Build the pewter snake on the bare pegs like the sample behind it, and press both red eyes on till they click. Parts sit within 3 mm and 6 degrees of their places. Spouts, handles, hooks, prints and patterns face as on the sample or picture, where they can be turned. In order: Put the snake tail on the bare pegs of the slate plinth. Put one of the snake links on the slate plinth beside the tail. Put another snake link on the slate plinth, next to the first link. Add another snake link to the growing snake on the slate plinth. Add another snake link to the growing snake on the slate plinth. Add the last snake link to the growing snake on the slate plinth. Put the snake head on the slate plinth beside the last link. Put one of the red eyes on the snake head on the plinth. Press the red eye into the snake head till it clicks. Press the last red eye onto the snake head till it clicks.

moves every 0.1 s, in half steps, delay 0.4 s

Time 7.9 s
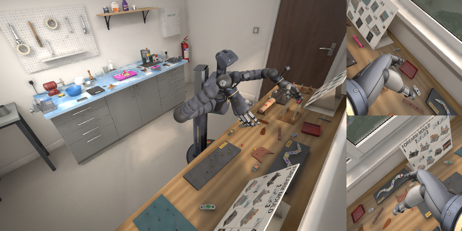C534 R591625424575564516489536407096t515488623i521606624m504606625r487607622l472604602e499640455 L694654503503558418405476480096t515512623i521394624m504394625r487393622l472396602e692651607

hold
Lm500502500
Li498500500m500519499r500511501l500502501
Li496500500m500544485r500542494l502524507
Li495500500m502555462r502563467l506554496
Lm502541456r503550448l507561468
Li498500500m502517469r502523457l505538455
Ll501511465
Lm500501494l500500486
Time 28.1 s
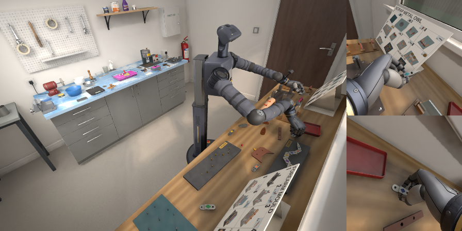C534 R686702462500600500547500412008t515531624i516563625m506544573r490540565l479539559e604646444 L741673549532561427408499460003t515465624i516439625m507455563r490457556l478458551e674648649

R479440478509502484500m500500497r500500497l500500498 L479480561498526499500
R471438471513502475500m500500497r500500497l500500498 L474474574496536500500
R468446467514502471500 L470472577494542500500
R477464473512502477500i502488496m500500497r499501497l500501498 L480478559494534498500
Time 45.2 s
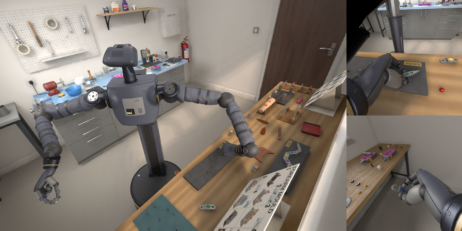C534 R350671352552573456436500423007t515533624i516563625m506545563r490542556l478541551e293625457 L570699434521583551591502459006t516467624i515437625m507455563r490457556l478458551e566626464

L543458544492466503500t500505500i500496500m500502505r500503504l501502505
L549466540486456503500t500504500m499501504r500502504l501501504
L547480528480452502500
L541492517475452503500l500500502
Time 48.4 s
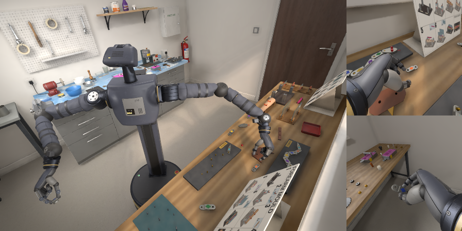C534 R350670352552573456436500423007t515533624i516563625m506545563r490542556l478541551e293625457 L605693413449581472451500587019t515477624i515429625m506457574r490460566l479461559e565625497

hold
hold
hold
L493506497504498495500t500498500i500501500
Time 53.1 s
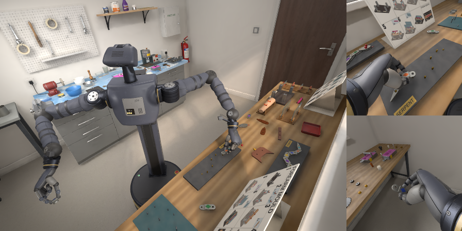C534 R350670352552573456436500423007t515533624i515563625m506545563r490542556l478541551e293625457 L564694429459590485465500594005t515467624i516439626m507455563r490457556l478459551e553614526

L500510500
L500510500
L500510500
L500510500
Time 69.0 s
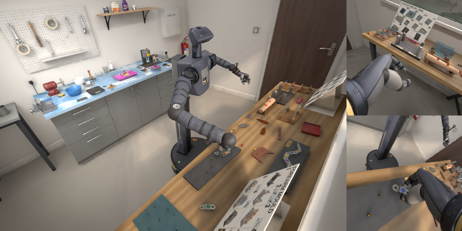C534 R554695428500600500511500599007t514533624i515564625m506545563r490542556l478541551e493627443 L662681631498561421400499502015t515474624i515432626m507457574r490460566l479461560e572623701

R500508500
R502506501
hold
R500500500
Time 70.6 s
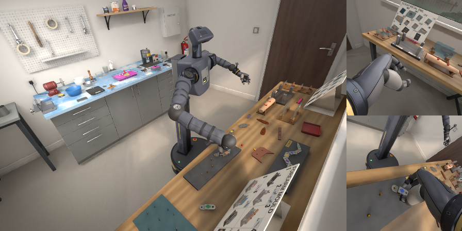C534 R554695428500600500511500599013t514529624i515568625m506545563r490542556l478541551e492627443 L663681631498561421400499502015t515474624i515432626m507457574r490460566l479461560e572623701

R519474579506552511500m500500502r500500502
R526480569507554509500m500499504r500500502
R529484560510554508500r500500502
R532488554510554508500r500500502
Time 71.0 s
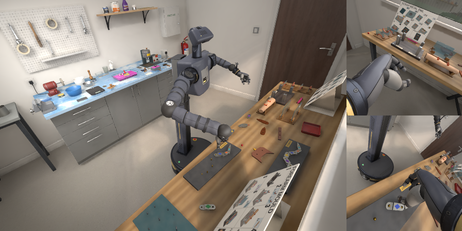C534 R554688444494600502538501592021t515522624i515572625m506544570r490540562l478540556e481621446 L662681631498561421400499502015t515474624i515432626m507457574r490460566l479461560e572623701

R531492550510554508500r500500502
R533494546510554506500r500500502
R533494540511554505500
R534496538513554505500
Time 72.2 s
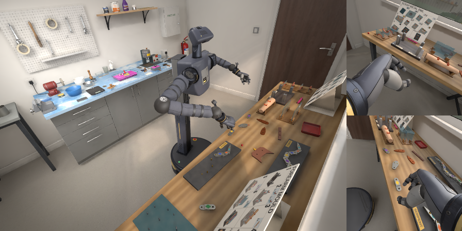C534 R576684475502593536600500495022t515521624i515572625m506543574r490540566l479540559e475617449 L663681631498561421400499502015t515474624i515432626m507457574r490460566l479461560e572623701

R517516507514550493500
R512520503515552491500
R504522495513546490500
R498520488508538490500
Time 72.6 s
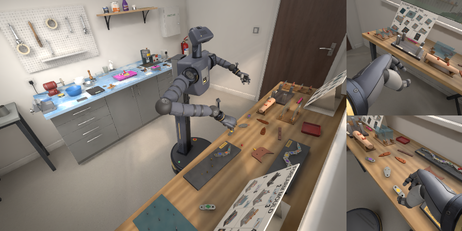C534 R582686479519589542591500459022t515521624i515572625m506543574r490540566l479540559e476620448 L663681631498561421400499502015t515474624i515432626m507457574r490460566l479461560e572623701

R493518486505528493500
R488514486504520495500
R489510489503512497500
hold
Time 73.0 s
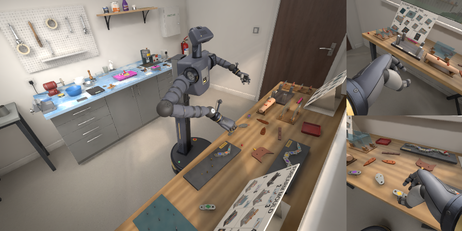C534 R584691479539583541572500431022t515521624i515572625m506543574r490540566l479540559e477624448 L662681631498561421400499502015t515474624i515432626m507457574r490460566l479461560e572623701

hold
R506508502498498499500t500501500
R512516507500496500500t500502500i500499500
R518522509499492502500t500507499i500494499m500500498r500500498l500500499
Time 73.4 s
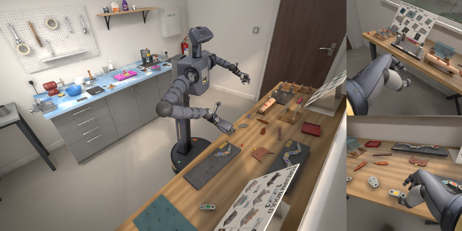C534 R582693477545581539565500424022t515521624i515572625m506543574r490540566l479540559e476623449 L662681631498561421400499502015t515474624i515432626m507457574r490460566l479461560e572623701

R518526509499490502500t500501500i500499500m500501500r499500500l500499501
R514526508t500506499i500495499m500500499r500500499l500500499
R508522506500498500500t500499500i500500501m500500501r500500501l500500501
R502516505t500505499i500495499m500500499r500500499l500500499
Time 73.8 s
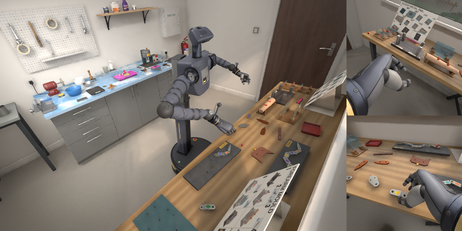C534 R584696478543581540568500427019t515523624i515571625m507543573r490540566l479540559e478627448 L662681631498561421400499502015t515474624i515432626m507457574r490460566l479461560e572623701

R501512503t500499501i500501501m500500501r500500501l500500501
R502508501t500505499i500496499m500500499r500500499l500500499
Rt500505499i500496499m500500497r500500497l501500498
R500502500t500508498i501492498
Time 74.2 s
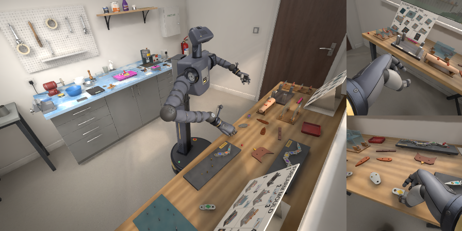C534 R586701480542581541570500429015t516526623i515568625m507543573r490540565l478539559e481631448 L662681631498561421400499502015t515474624i515432626m507457574r490460566l479461560e572623701

Rt500507499i501493499m500500497r500500497l501501497
Rt500508499i501493499m500500497r500500497
Rt501509498i501491498m500500497l500500498
Rt501511497i501489497m500500497r500500497l500500498
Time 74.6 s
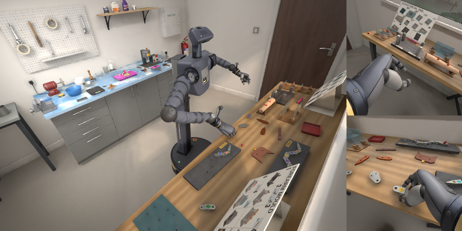C534 R587702480542581541570500429009t515530623i516565624m507543570r490540563l479539557e481632448 L663681631498561421400499502015t515474624i515432626m507457574r490460566l479461560e572623701

Rt501512497m500500497l500500498
R500498500m500500497r500501497l500501498
R501486498i502489497m500501498l500501498
R502472494m500501498
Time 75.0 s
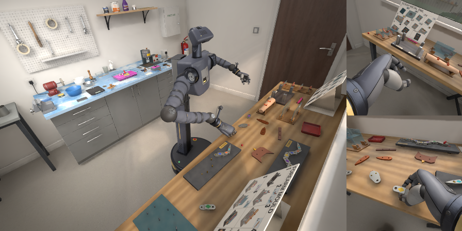C534 R587702480542581541570500429008t516531623i516564625m507543567r490540560l479540554e481632448 L662681631498561421400499502015t515474624i515432626m507457574r490460566l479461560e572623701

R504454484
R503438471t501511497m500501499r500501499l500501499
R502424460500498500500
R495418448
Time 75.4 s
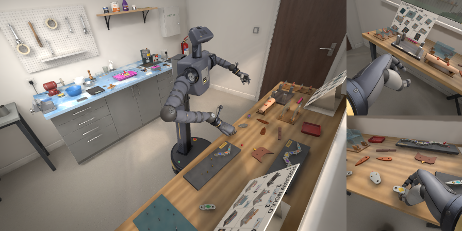C534 R587699479542581541570500429008t515531624i516564625m507544564r490541557l478541552e481631448 L663681631498561421400499502015t515474624i515432626m507457574r490460566l479461560e572623701

R488418439499500502500r499502499
R477424434497500503500
R466434430497498503500
R455448425498498504500
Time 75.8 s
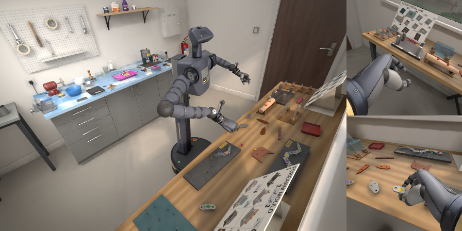C534 R587683470541581541570500429009t515531624i516564625m507545563r490542556l478542551e476620449 L663681631498561421400499502015t515474624i515432626m507457574r490460566l479461560e572623701

R444468425e456454534
R435488428499500502500
R430508430500498500500
R426526433501498498500
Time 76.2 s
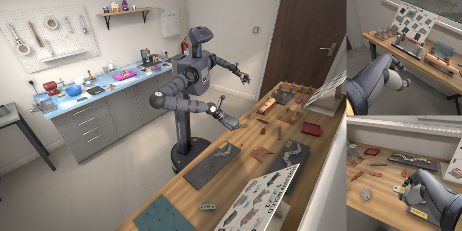C534 R580669455539583539571500429009t515531624i516564625m507545563r490543556l478542551e466608454 L662681631498561421400499502015t515474624i515432626m507457574r490460566l479461560e572623701

R428540438502500496500
R432552446504500495500
R435562454
R441568460501498498500
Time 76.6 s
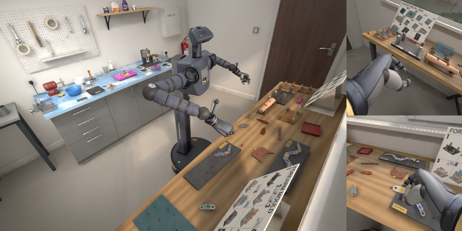C534 R565670439539583539571500430009t515531624i516564625m507545563r490543556l478542551e458601461 L662681631498561421400499502015t515474624i515432626m507457574r490460566l479461560e572623701

R453564472
R466554482
R477540488e498526499
R486526492500500500500e497524501 Le500500500
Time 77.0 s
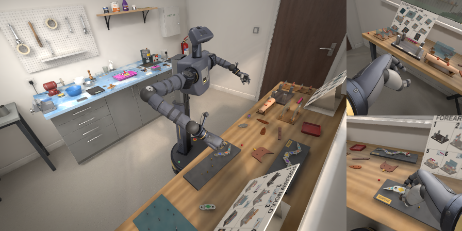C534 R550683428541581541571500430009t515531624i516564625m507545563r490543556l478542551e455608463 L662681631498561421400499502015t515474624i515432626m507457574r490460566l479461560e572623701

R493514497
R496506500
hold
hold
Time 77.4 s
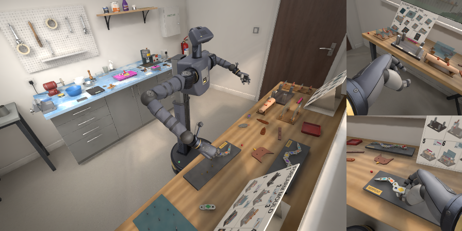C534 R545693424541581541571500430009t515531624i516564625m507545563r490543556l478542551e454613463 L663681631498561421400499502015t515474624i515432626m507457574r490460566l479461560e572623701

hold
hold
hold
R499500497
R495502496500502500500
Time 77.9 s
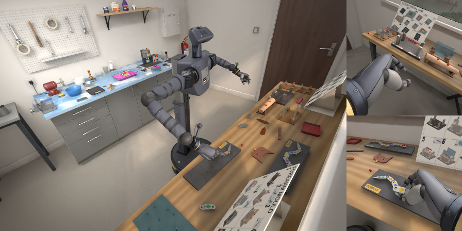C534 R544693424541581541571500430009t515531624i516564625m507545563r490543556l478542551e454614463 L662681631498561421400499502015t515474624i515432626m507457574r490460566l479461560e572623701

R493504495500504500500
R493506497500504500500
R496506498
R498508499
R500508500
R500508500
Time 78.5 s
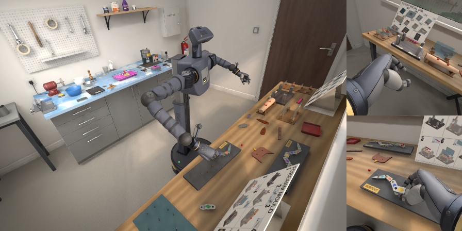C534 R543694423542581541570500429009t515531624i516564625m507545563r490543556l478542551e454614463 L662681631498561421400499502015t515474624i515432626m507457574r490460566l479461560e572623701

R500510500
R500510500t502511497
R500510500
R502508501
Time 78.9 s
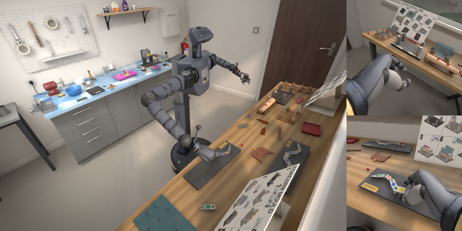C534 R543696423542581540570500428009t515531624i516564625m507545563r490543556l478542551e455615463 L662681631498561421400499502015t515474624i515432626m507457574r490460566l479461560e572623701

R502504501
R500502500
hold
hold
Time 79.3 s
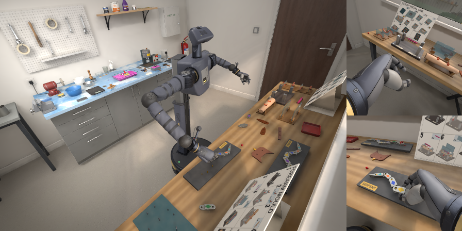C534 R543698423542581540570500428009t516531624i516564625m507545563r490543556l478542551e455616462 L662681631498561421400499502015t515474624i515432626m507457574r490460566l479461560e572623701

Rt501509498i501492498
R502500501t500503499i500497499
R502498501t500499500i500501500
R500496500t500498500i500502500
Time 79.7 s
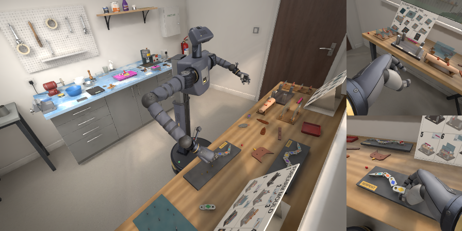C534 R543699423542581540570500428009t516531624i516564625m507545563r490543556l478542551e455616462 L662681631498561421400499502015t515474624i515432626m507457574r490460566l479461560e572623701

R500488500t500497500i500503500
R504476502
R524466510t500497500m500500501r500499501l500500501
R546460519503498499500t500494500i500504500m500499505r500498504l501498503
R567454532503496499500i500505500m500498507r500499503l501497504
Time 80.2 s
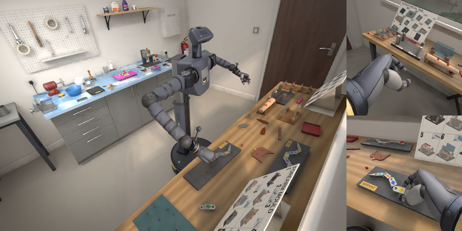C534 R543697423542581540570500428013t516528624i516566625m507545563r490543556l478542551e455615463 L662681631498561421400499502015t515474624i515432626m507457574r490460566l479461560e572623701

R578452541501496498500i500504501m500498508r500499506l500499504
R581456549501496498500t500498501m499500506l500500502
R581460555503494497500m499500504r500500504l500500502
R578466563503494497500r500500502
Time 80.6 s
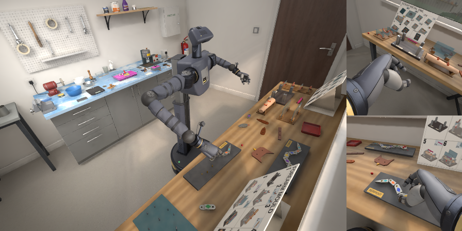C534 R552689428542581542571500429020t515523624i516571625m507544567r490541559l478540554e456612461 L662681631498561421400499502015t515474624i515432626m507457574r490460566l479461560e572623701

R576470566503494497500r500500502l501500502
R574476572503494497500m500501501r500500502
R573482574503494497500l501500502
R570490577503494497500r500499501
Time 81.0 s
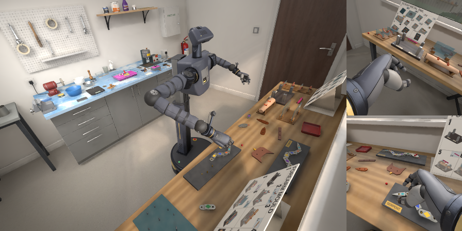C534 R570680440541579545574500432022t515521625i516573626m506543573r490541564l478540557e463609456 L662681631498561421400499502015t515474624i515432626m507457574r490460566l479461560e572623701

R569494578503494497500
R567500580503494497500l500499501
R566504581503494497500
R563510584505494498500e570544477
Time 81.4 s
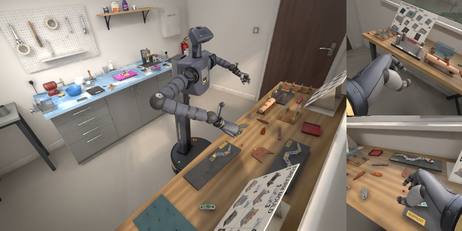C534 R586676457540577549577500437023t515521625i516573626m506544574r490541566l479540559e471615450 L662681631498561421400499502015t515474624i515432626m507457574r490460566l479461560e572623701

R563514584505494498500
R561518584503494497500
R559524583503494497500
R560526581503494497500
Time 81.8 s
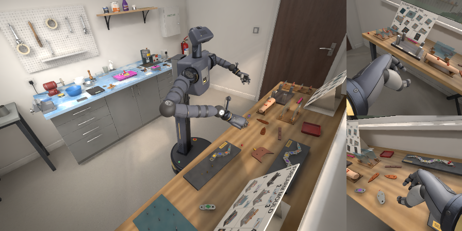C534 R600677475539575553580500441023t515521625i516573626m506544574r490540566l478539560e485624445 L662681631498561421400499502015t515474624i515432626m507457574r490460566l479461560e572623701

R560532581503494497500
R558536580503496497500e583562519
R557538578503496499500
R548534563
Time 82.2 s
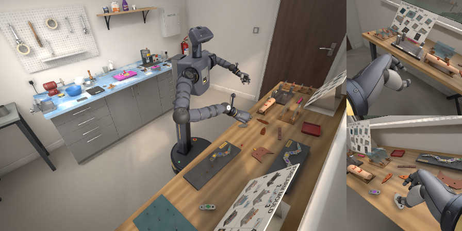C534 R614681494538573557583500445023t515521625i516573626m506544574r490540566l478539560e503638444 L662681631498561421400499502015t515474624i515432626m507457574r490460566l479461560e572623701

R537530548501498498500
R526522532
R515516521
R509508510
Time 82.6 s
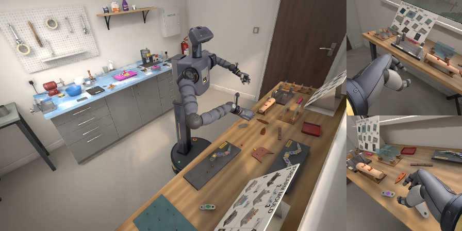C534 R626689511536571560585501447023t515521625i516573626m506544574r490540566l478539560e521651450 L663681631498561421400499502015t515474624i515432626m507457574r490460566l479461560e572623701

hold
R500500500
hold
hold
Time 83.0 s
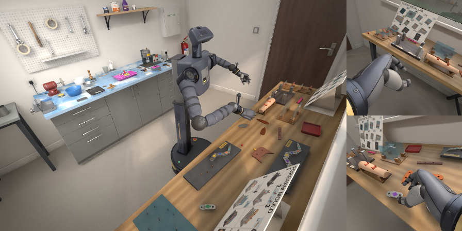C534 R630693516537571560585500448023t515521625i516573626m506544574r490540566l478539560e526656453 L662681631498561421400499502015t515474624i515432626m507457574r490460566l479461560e572623701

R502504510t499502500i499498500
R509512521
R513520531500498500500t500501500
R516526535
R513526527500498500500
R508524516
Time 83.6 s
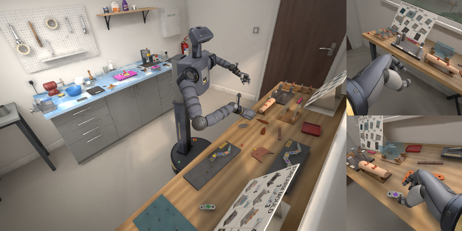C534 R631694518537571560585500448021t515522625i515572626m506544574r490540566l478539560e527658455 L662681631498561421400499502015t515474624i515432626m507457574r490460566l479461560e572623701

R503518508e506506507
R503512503t500505500i500494500
R502506501t500506500i500493500
R499504502t500506500i500493500
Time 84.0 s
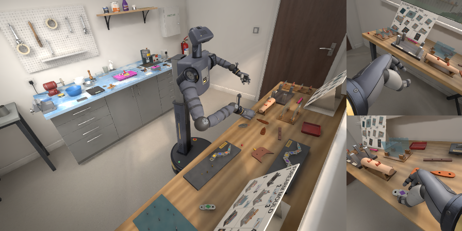C534 R634699524536571561586500449021t515522625i515572626m506544574r490540566l478539560e531663459 L663681631498561421400499502015t515474624i515432626m507457574r490460566l479461560e572623701

Rt500506500i501493500
Rt500500499i501493500
Rt500505498i501493498
Rt500511497i501489496m500500497r500500497l501501498
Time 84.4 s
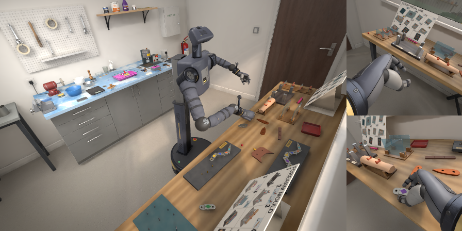C534 R634702525536571561586500449014t515527625i515566626m506544574r490540566l478539560e531664460 L662681631498561421400499502015t515474624i515432626m507457574r490460566l479461560e572623701

Rt502518495i502487494
R500500500i502487495m500500497r500500497l501501497
R500498500i502486496m500500497r500500497
R497486497500502500500m500500497r500500497l500500498
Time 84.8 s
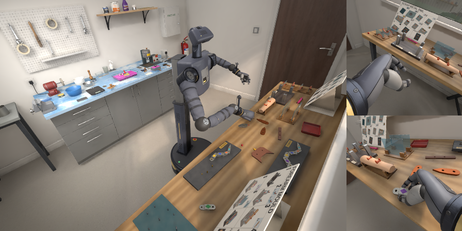C534 R634702525536571561586500449011t515527624i516562626m506544574r490540566l478539560e531664460 L663681631498561421400499502015t515474624i515432626m507457574r490460566l479461560e572623701

R491470490500506500500t501515496m500500497r500500497l500500498
R476458475501520498500
R459450459503534499500m500500497r500501497l500501498
R441450443503544497500e438504492
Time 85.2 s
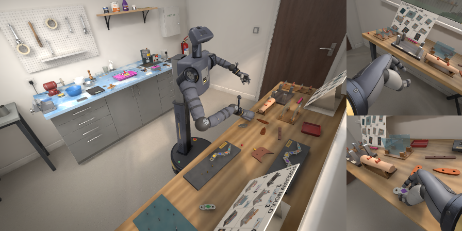C534 R634702525536571561586500449010t515529624i515563626m506544570r490540562l479540556e531663460 L663681631498561421400499502015t515474624i515432626m507457574r490460566l479461560e572623701

R432452433504552495500t502515496m500500497r500501498l500501498e433504494
R430460430506556492500e431508500
R431468430506556490500m500500497r500501498l500501498e433508505
R431476430505554489500e439506507
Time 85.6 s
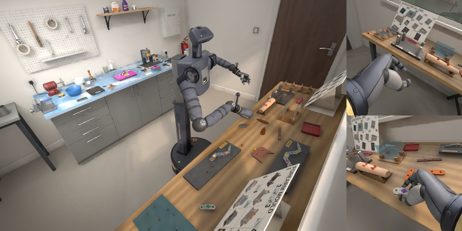C534 R628692518547570554575500434010t515529624i515563626m506544567r490540559l478540554e521664458 L663681631498561421400499502015t515474624i515432626m507457574r490460566l479461560e572623701

R432480429505554489500e446506510
R430484428505556489500m500501499r500502499e453508513
R430488428502558490500e460508514
R431492430499556491500e470506514
